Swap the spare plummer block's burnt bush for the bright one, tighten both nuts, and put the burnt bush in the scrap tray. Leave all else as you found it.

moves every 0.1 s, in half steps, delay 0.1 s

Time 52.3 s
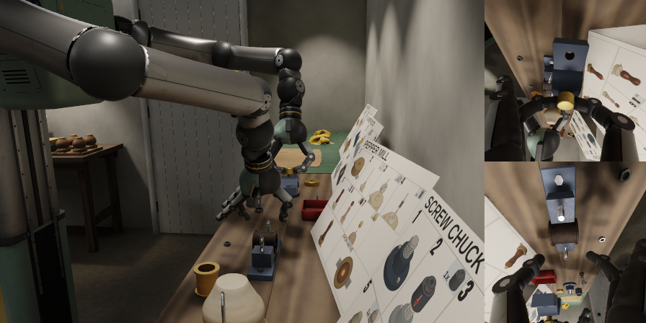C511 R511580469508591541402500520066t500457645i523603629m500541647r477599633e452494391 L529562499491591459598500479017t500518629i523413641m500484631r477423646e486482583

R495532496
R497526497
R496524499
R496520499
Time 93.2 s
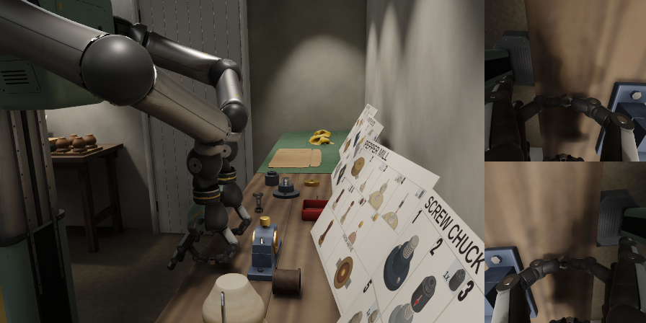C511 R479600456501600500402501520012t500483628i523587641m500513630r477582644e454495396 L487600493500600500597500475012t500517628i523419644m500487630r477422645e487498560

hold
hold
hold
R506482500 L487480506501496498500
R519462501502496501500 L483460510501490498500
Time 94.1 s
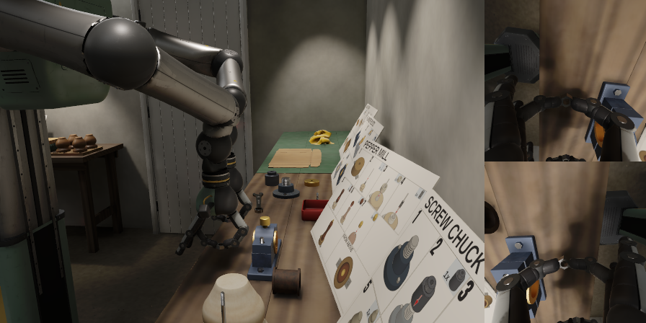C511 R487589456500600500401500515012t500483628i523587641m500513630r477581644e458487397 L492588495501600501599499488012t500517628i523420644m500487630r477423645e490486561

R572468503500488500500 L584468490500490500500e512454475
R570478502500488500500 L582470489501492498500e509464471
R556490501500490500500 L564478491501494498500
R540496501500492500500 L546482492
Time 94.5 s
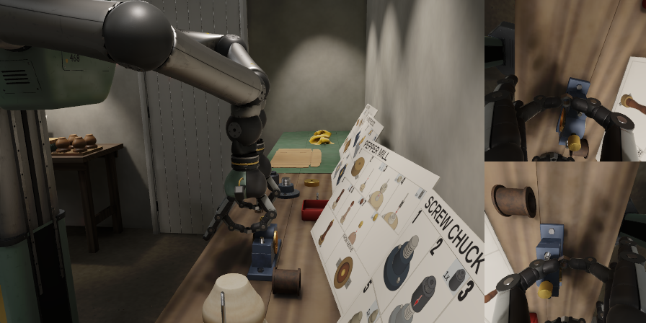C511 R502583457499600500400499507012t500483628i523587641m500513630r477581644e461483403 L508582493501600501600499494012t500517628i523420644m500487630r477423645e492480557

R522496500 L523490496501498498500
R507496499 L507494499
hold
R497500501
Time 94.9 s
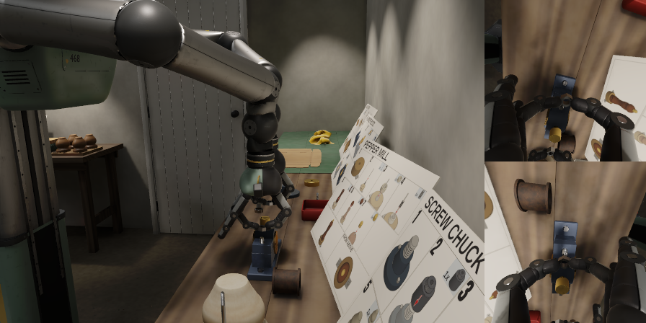C511 R508582457499600500400499503012t500483628i523587641m500513630r477581644e463482407 L515580492502600502600498496012t500517628i523420644m500487630r477423645e493478554

R497500501501500498500
hold
hold
R496512500499500497500
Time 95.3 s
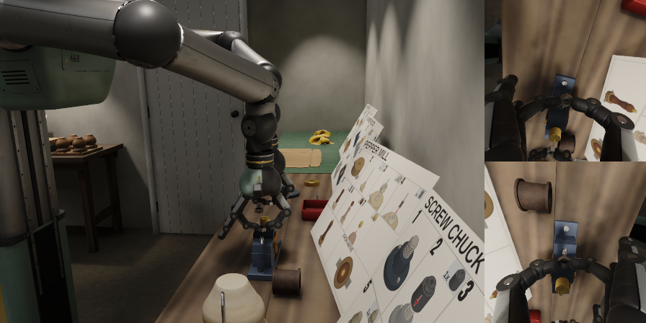C511 R508583457499600501400499503012t500483628i523587641m500513630r477581644e463482406 L515580492502600502600498496012t500517628i523420644m500487630r477423645e493478554

R494526500497498497500
R494524500499498497500
R497514501
R497508501
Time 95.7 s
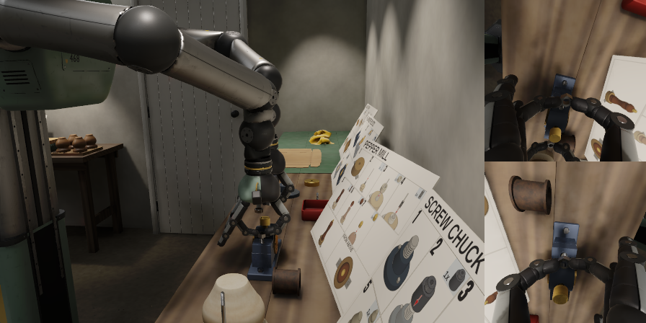C511 R508587457501600500400501503012t500483628i523587641m500513630r477581644e462485407 L515580492502600502600498496012t500517628i523420644m500487630r477423645e493478554

R497508501
R498508499
R497508501
R496508500
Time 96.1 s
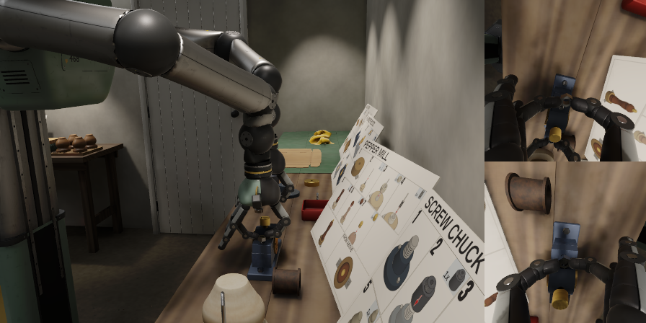C511 R508588457501600500400501502012t500484628i523587641m500513630r477581644e462485407 L515580492502600502600498496012t500517628i523420644m500487630r477423645e493478554

hold
hold
hold
R496498500
R496488500
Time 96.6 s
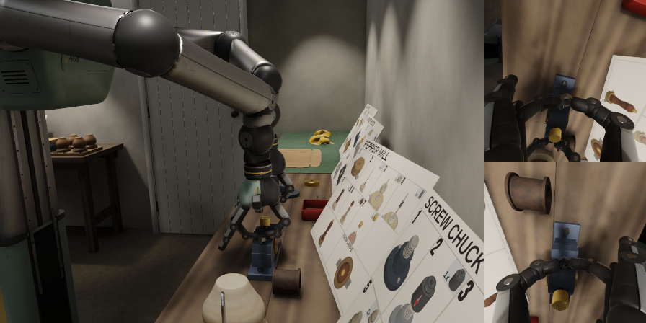C511 R508589457502600500400502503012t500484627i523587641m500513630r477581644e462486407 L515580492502600502600498496012t500517628i523420644m500487630r477423645e493478554

R497482501
R498478499
R498476499t500505498m500491495r500499500
R497478501t500504499m500495499
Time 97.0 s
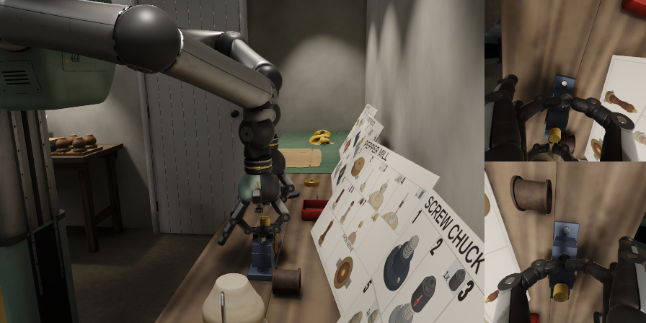C511 R508584457501600500400501503001t500487627i523587641m500505626r477581644e462483406 L515580492502600502600498496012t500517628i523420644m500487630r477423645e493478554

R497486501t500503499r500498500
R498494499t500500502i500515488m500503505r500522485
Rt500503502m500500504r500523485
Rt500504502i500513490
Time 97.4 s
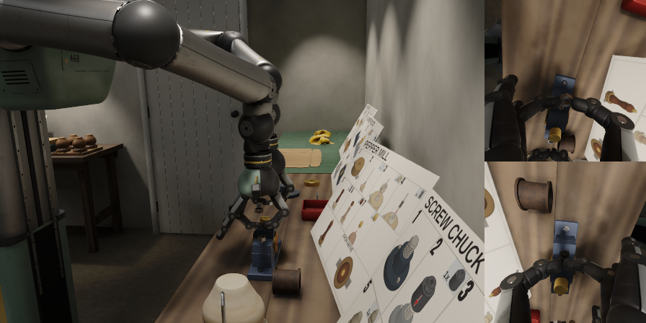C511 R508583457501600500400501503000t500488628i523597634m500506630r477596635e463482406 L515580492502600502600498496012t500517628i523420644m500487630r477423645e493478554

Rt500505501
Rt500503500m500499500
Rt500501499m500497499
R498500499504504500500t500497499m500501499
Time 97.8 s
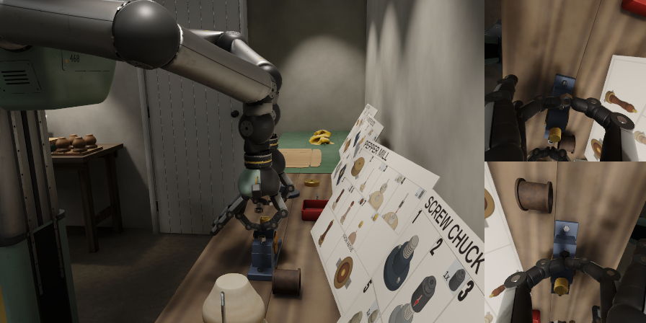C511 R508583457501600500400501503000t500491630i523603629m500506632r477603629e463482406 L515580492502600502600498496012t500517628i523420644m500487630r477423645e493478554

R498502499513508499500t500493499m500508499e493500480 L497500497
R496504499520512497500t500490500m500512499 L494504478
R496506499523514496500m500511500 L489506457
R497508497525514497500t500494500 L487508447
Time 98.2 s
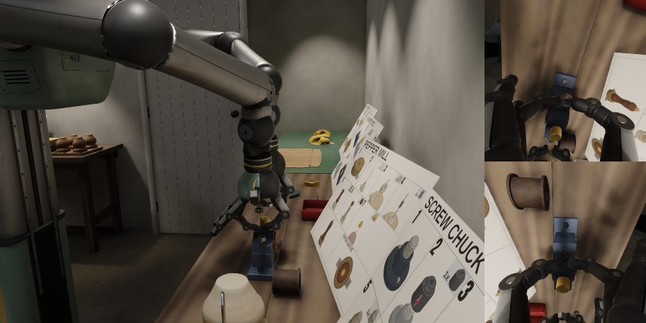C511 R508584457503599512401502511015t500483629i523603629m500515630r477603629e459484398 L514581488502600502600498496012t500517628i523420644m500487630r477423645e492479550

R497508497526514500500 L486506454
R498504499520512499500 L491504473
R499502502514508497500 L497500492
R499500504
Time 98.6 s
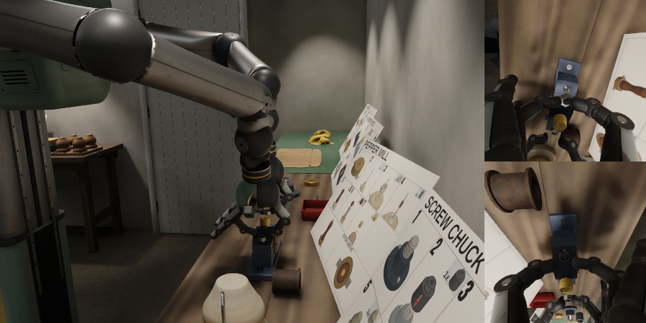C511 R508585457506596527402501520020t500480629i523603629m500518631r477603629e454488391 L513582481502600502600498497012t500517628i523420644m500487630r477423645e492481544

R497500503504502500500
hold
R497498501500500500500
R497498501
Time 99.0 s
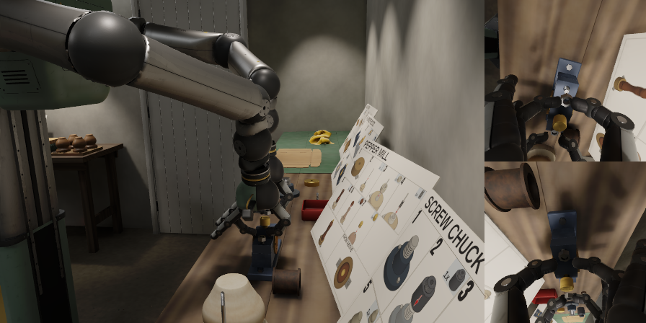C511 R508585457506596529402500520020t500480629i523603629m500518631r477603629e453488390 L513582481502600502600498496012t500517628i523420644m500487630r477423645e492481544

hold
L497502501
L499514502497500501500
L499524502497498503500
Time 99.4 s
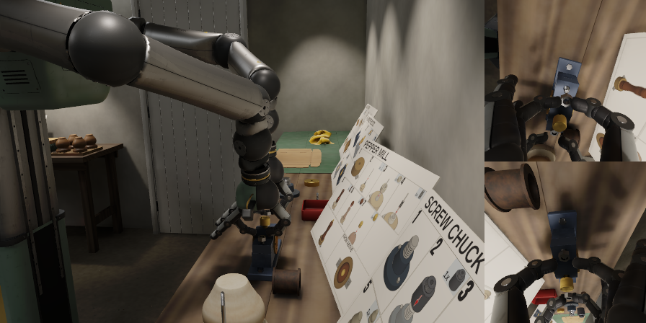C511 R508585457506596528402500520020t500480629i523603629m500518631r477603629e453488390 L513584481501600501600499496012t500517628i523420644m500487630r477423645e492482544

L500520504
L499512502
L497510501
L497508501
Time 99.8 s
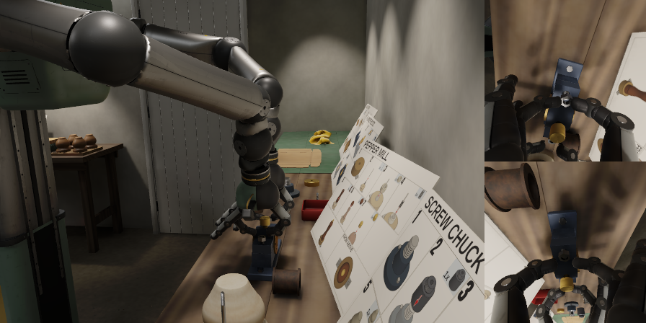C511 R508586457506596528402500520020t500480629i523603629m500518631r477603629e453488390 L513588481500600500600500497012t500517628i523420644m500487630r477423645e491484544

L497508501
L497506501
L497504501
hold
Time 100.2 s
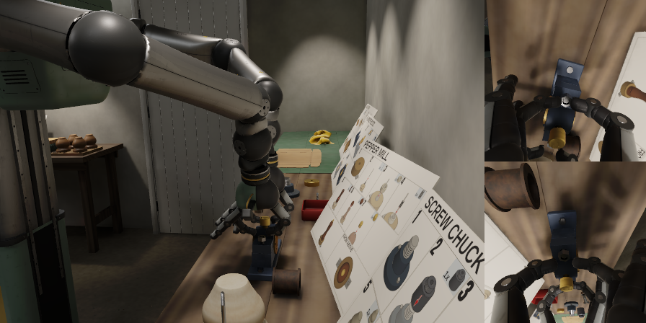C511 R508585457506596528402500520020t500480629i523603629m500518631r477603629e453488390 L513589481500600500600500497012t500517628i523420644m500487630r477423645e491485543

hold
L497502501500516500500
L497502501499532502500
L497502501499536502500
L497502501500536500500
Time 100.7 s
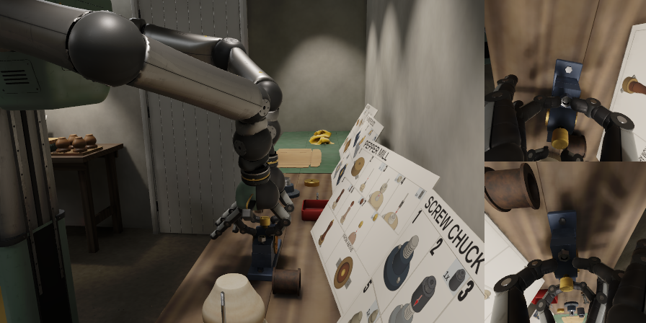C511 R508585457506596528402500520020t500480629i523603629m500518631r477603629e453488390 L513589481500600500599500486012t500517628i523420644m500487630r477423645e491484543

L497502501500538500500i500501500m500509496
L497502501500536500500
L497502501500522500500
Lt500496499i500501500
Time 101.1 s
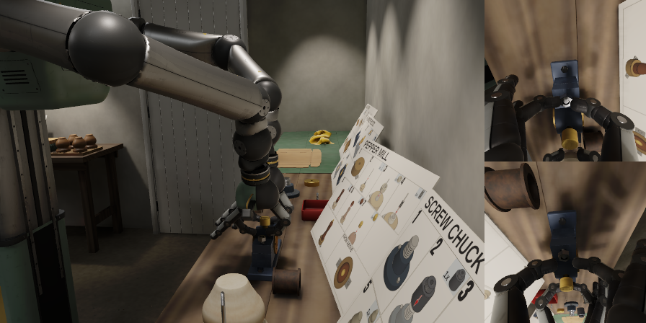C511 R508585457506596528402500520020t500480629i523603629m500518631r477603629e453488390 L513589481500600500592500460012t500516627i523421645m500487630r477423645e492482543

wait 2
Lt500498499m500505498
Lt500500499i500499500m500501500
Lt500501500m500499500
hold
Lt500501501m500499500
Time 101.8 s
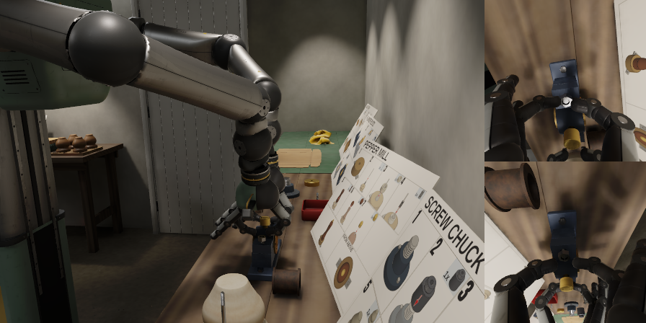C511 R508585457506596528402500520020t500480629i523603629m500518631r477603629e453488390 L513589481500600500590500457014t500517627i523421645m500486630r477423645e492482542

Lt500502501
Lt500503500m500498499
Lt500503500
Lt500502500i500499499m500498500r500498499
Lt500500501i500488493m500498501r500488494
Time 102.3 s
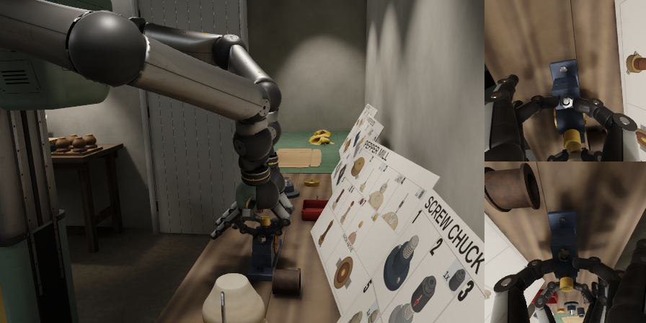C511 R508585457506596528402500520020t500480629i523603629m500518631r477603629e453488390 L513590481500600500590500457019t500520628i523421645m500484630r477423645e492482542

Li500484491r500486492
Li500484490r500486492
Li500487491r500487491
Lr500490492
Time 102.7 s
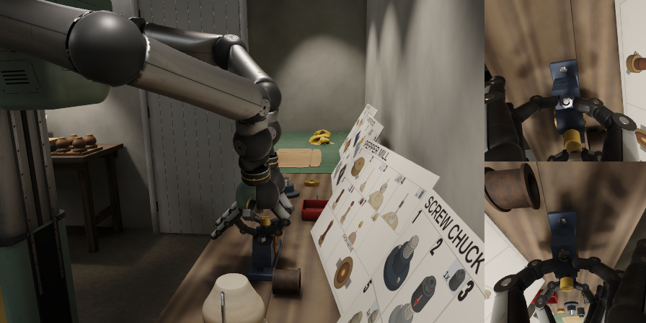C511 R508585457506596528402500520020t500480629i523603629m500518631r477603629e453488390 L513590481500600500590500457021t500520629i523403634m500482631r477406636e492482542

R497502501497500501500 L499498502498498499500i500495495r500492494
R499508502493500501500 L499498502493492501500i500498498r500495496
R499512504490500503500 L499498502490486504500i500498498
R499514502488500502500 L499498502485482505500i500497498
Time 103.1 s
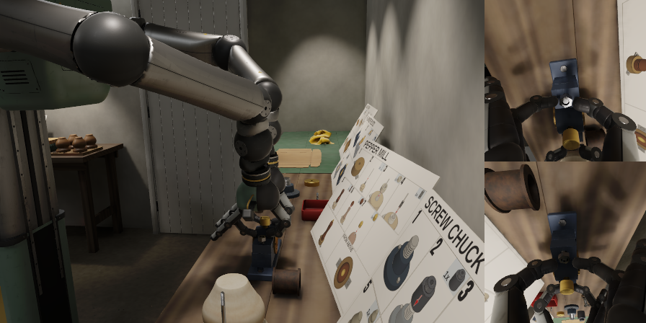C511 R508587457505597525402500520020t500480629i523603629m500518631r477603629e455488393 L513589481499600496592500462021t500520629i523400632m500482631r477398630e492483546

R499510502491500501500 L497498501483482506500i500496496r500499499
R497504501496500500500 L497498503483482506500i500498498
L497498501485482505500
L498498499488486504500
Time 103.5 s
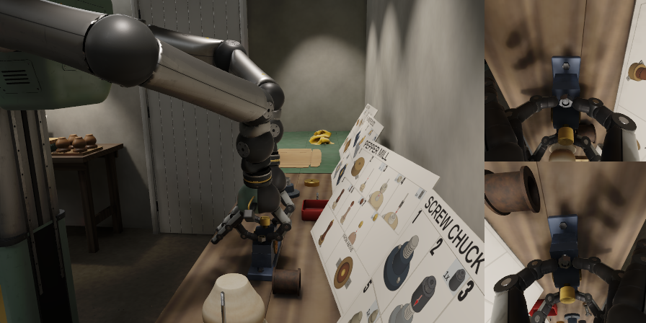C511 R508589458504598521402500520020t500480629i523603629m500518631r477603629e456489395 L513589481496599485596500474021t500520629i523398629m500482631r477399631e491485553

L498498499492492503500
hold
L498498499498498499500
hold
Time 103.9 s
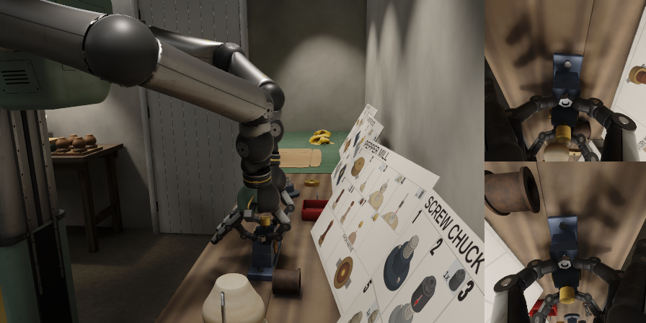C511 R508589458504598521402500520020t500480629i523603629m500518631r477603629e456489395 L513589481495598480598500479021t500520629i523397629m500482631r477399631e491486557

hold
hold
R509498484t500501500 L509498488
R516498472 L517498479
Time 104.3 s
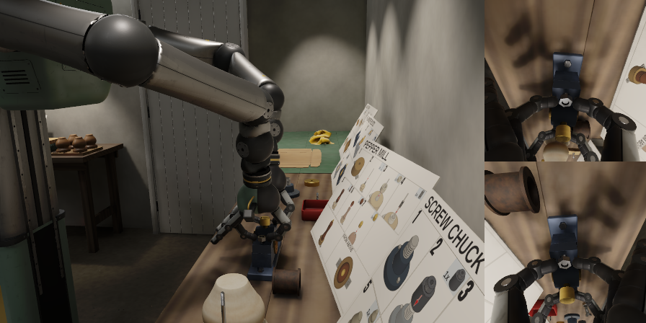C511 R509589456504598520402500520021t500480629i523603629m500518631r477603629e456489395 L514589480496598480598500479022t500520629i523397629m500481631r477399631e491486556

R510500487 L511498489m500501500e503494477
R503502510m500497499 L502500512500500500500m500503499
R502500527m500496498 L502500527
R508498533m500495499 L506500535m500504498
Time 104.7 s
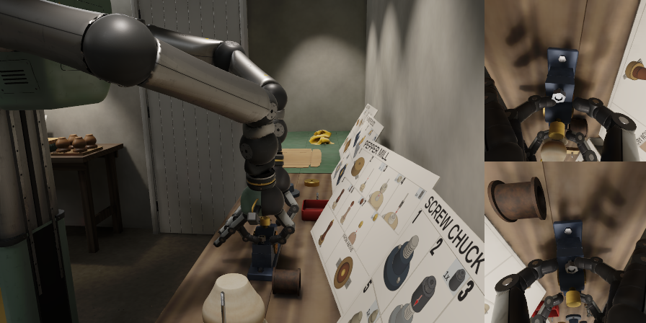C511 R510589455504598521402500520022t500481629i523603629m500521631r477603629e456488395 L515589479495598479598500479023t500520629i523397629m500480632r477399631e491485555

R515496527 L515498532m500505498
R513494520m500493498 L515498521m500507497
R485496511 L484498513m500508497
R453498505m500494498 L450498506
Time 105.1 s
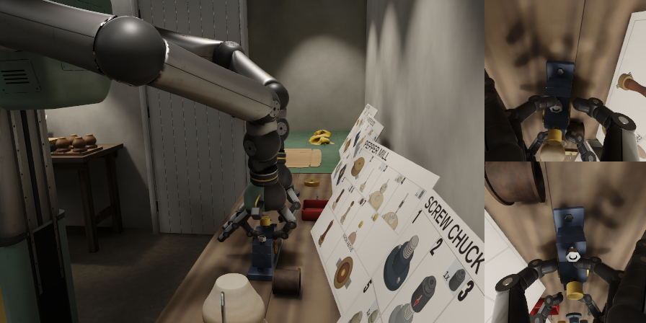C511 R512589461504598520402500520019t500481629i523603629m500518631r477603629e458489400 L517589485496598479598500480021t500520629i523397629m500482630r477399631e491485558

R457500494m500499499 L455498493m500501500
R483498483m500502500 L481498482m500498501
R490502472m500503501 L491500473t500499500m500497501
R487502469 L485500468t500498500
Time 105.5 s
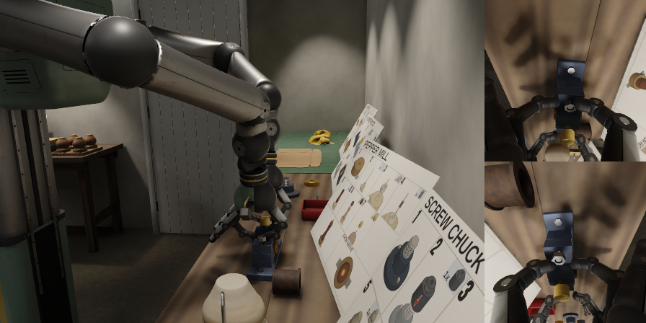C511 R506589459505598521402501520021t500477630i523603629m500516630r477603629e455489394 L512589483496598479598500480021t500522630i523397629m500484630r477399631e491486560

R479500472t500504498 L479498472t500496499
R480496481t500505497 L478496480
R509496488t500505497 L509496488t500494498
R543498495t500504498 L543498495
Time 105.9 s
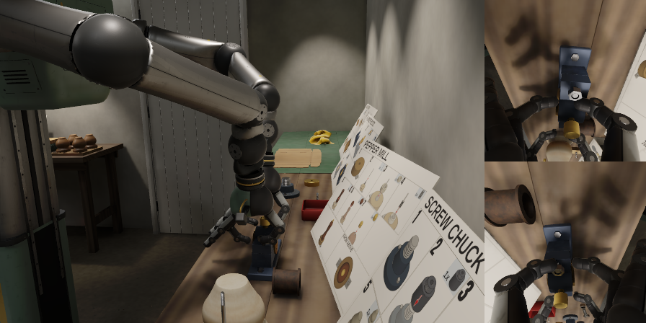C511 R505589453504598521402500520019t500481628i523603629m500517630r477603629e454489391 L510589477495598480598500479020t500520629i523397629m500483630r477399631e491486556

R539500509t500501500 L538500507t500498499
R513502520t500499501 L513504520t500501500
R502500529 L503502529
R506498535 L506500535
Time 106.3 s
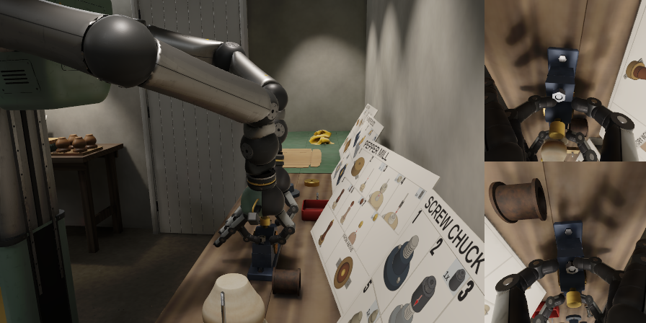C511 R509589456504598521402500520021t500481628i523603629m500520631r477603629e456489396 L515589479495598479598500479023t500519629i523397629m500479631r477399631e491486556

R516496530 L514500529m500504499
R515496521m500496499 L515498521m500506498
R485498511m500495498 L486498514
R451498504m500495498 L450498506m500505498
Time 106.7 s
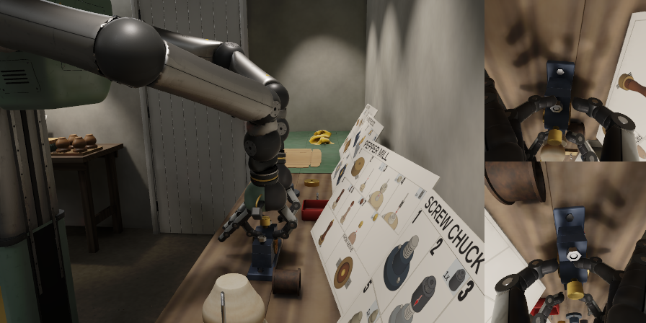C511 R512589461504598520402500520020t500481629i523603629m500519631r477603629e458489400 L517589485496598479598500480020t500519629i523397629m500482631r477399631e491486559

R457498494m500499500 L455498493m500501500
R481498482 L480496479m500499501
R490502472m500501501 L492498471
R487502467m500501500 L487498467
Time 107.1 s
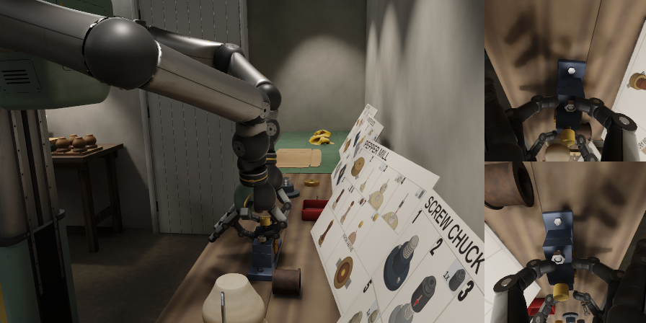C511 R506589459505598521402501520022t500477630i523603629m500517631r477603629e455490394 L512589483496598479598500480021t500522630i523397629m500483631r477399631e491486560

R479500472t500504498 L479496472t500497499m500499500
R480498481t500505498 L478496478t500496499
R509498488t500505498 L507496488t500495498
R541498495t500505498 L543498495t500495499e503494465
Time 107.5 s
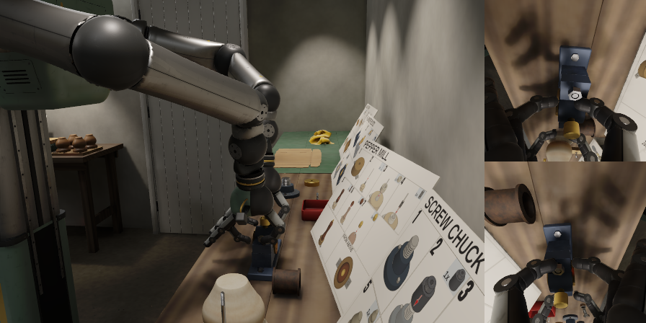C511 R505589453504598521402500520019t500480629i523603629m500517630r477603629e454489391 L510589477495598480598500479020t500520629i523397629m500482631r477399631e491487556

R538500508t500501500 L540500507t500498499e504490478
R515502521 L516502519t500501500e501496503
R503498529t500498501 L502502529t500501500
R506496533 L507500535m500503499
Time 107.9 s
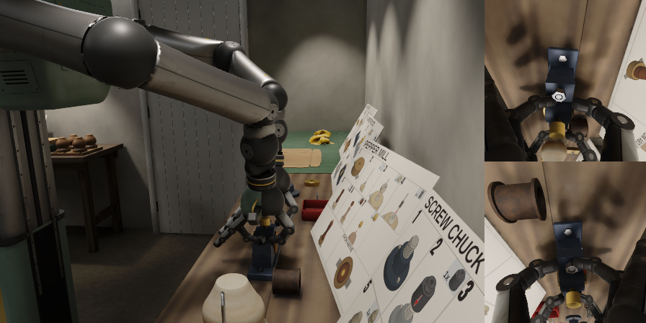C511 R510589455504598521402499520020t500482629i523603629m500520631r477603629e456489395 L515589479495598480598501479023t500519629i523397629m500479632r477399631e491486554

R514496529 L514498529m500505498
R515496521m500495499 L513498520m500507497
R487498512m500494499 L484498513r500498498
R451500504m500496499 L452498507m500506498
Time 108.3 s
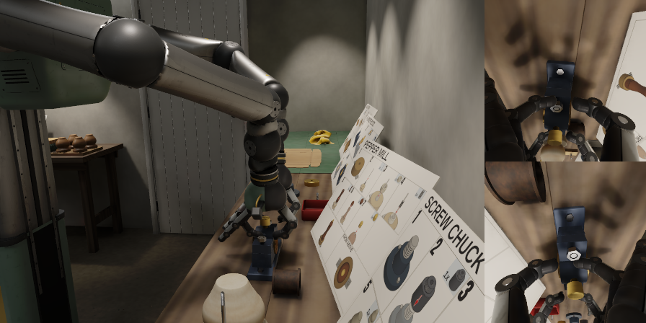C511 R511589461504598520402500520020t500480629i523603629m500518631r477603629e458490399 L516589485495598479598500479019t500519629i523397629m500483630r477399631e491485560

R455498493m500499500 L455498493m500501500
R481496482m500501500 L480498481m500498501r500497497
R491500473t500502499 L488498471
R487502469 L485500468
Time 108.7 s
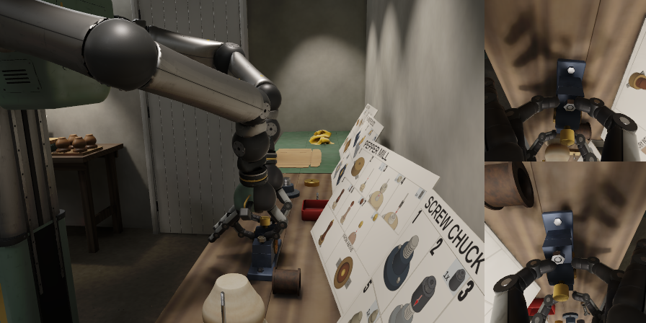C511 R506589459505598521402501520022t500477631i523603629m500517631r477603629e456490395 L512589483496598479598500480021t500522630i523397629m500484630r477399631e491486561

R479500472t500505498 L479498472t500496499
R480498481t500505497 L478496478
R509496488t500506497 L510496487t500494498
R543498495 L543498495
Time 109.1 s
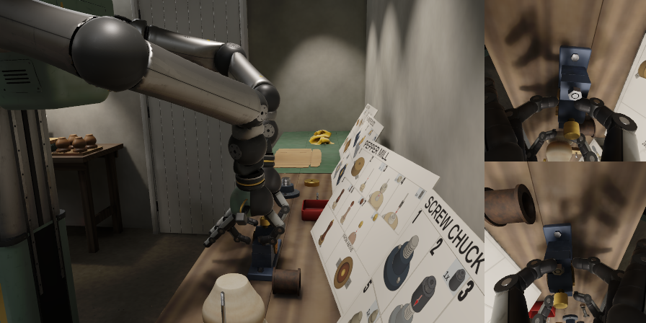C511 R504589454504598521402500520020t500480629i523603629m500517631r477603629e453490391 L509589478495598480598500479021t500521630i523397629m500482630r477399631e491486557

R539500509t500501500 L538500508t500498499
R513502520t500499501 L513502520t500501500
R503498529 L503502529
R506496533 L507500535
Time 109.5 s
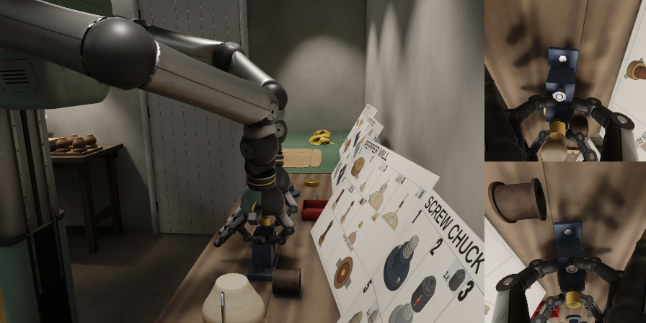C511 R510589456504598521402500520021t500482629i523603629m500520631r477603629e456490396 L515589480495598480598500479023t500519629i523397629m500479632r477399631e491486556

R514496529 L514498529m500504499
R515496523t500499500m500495498 L514498519m500506498
R484498513m500494498e504496501 L484498513
R453498505 L452498507m500506498
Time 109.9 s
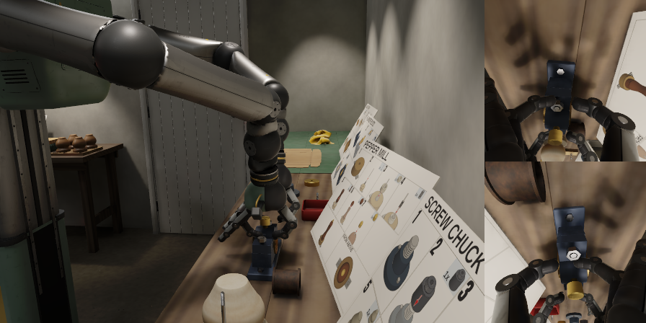C511 R512589461504598520402500520020t500481629i523603629m500518631r477603629e458490400 L517589485496598479598500479021t500519628i523397629m500481631r477399631e491486559

R458498492m500499500 L457498494m500501500
R480498479m500501500 L482498480m500499500
R490502472 L488498470
R487502467 L485500466t500497499
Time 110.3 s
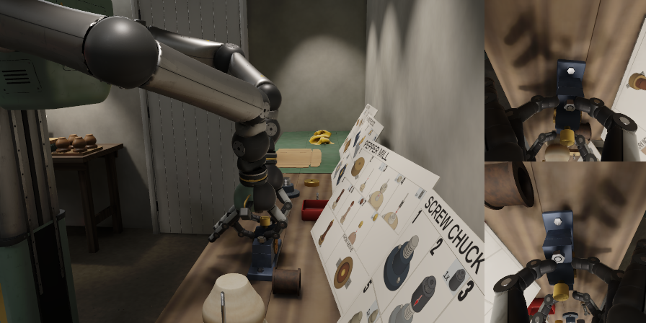C511 R506589460505598521402501520021t500478630i523603629m500517630r477603629e456489395 L512589484496598479598500480022t500522630i523397629m500483630r477399631e490486561

R480502470t500504499 L479498472
R480500481 L478496480t500495498
R509498488t500505498 L509496488t500494498
R541496495t500505498 L543498495
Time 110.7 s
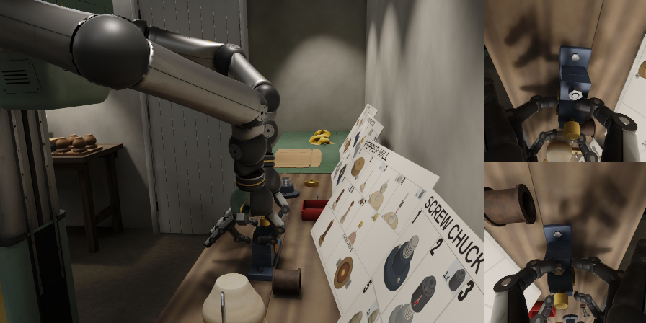C511 R505589453504598521402500520020t500480629i523603629m500517630r477603629e454489391 L510589477495598480598500479020t500520629i523397629m500483630r477399631e491487556

R536498508t500501499 L538500507t500498499
R513502520t500499500 L514502519t500501500e502492501
R505500530 L503500529
R508498540m500500502 L507500535m500502500
